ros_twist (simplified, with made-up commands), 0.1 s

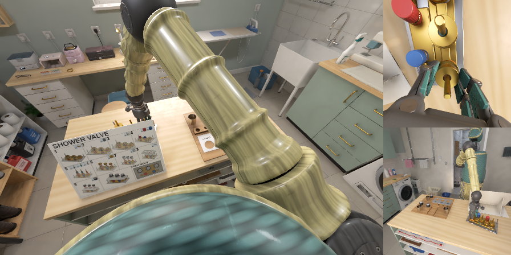R 783 93 926, 0 0 -100, 83 -55 0, 46. Base. Head -16 50. Camera 125 -21 1615, 61 -18 -77, -27 -96 0

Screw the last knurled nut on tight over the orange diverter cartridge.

twist: {linear: {x: 0.006, y: 0.001, z: -0.002}, angular: {x: 0.00, y: 0.00, z: -0.03}}
gripper: {position: 0.039}
cmd_vel: {linear: {x: 0.000, y: 0.000}, angular: {z: 0.00}}
head: {pan: 0.00, tilt: 0.00}
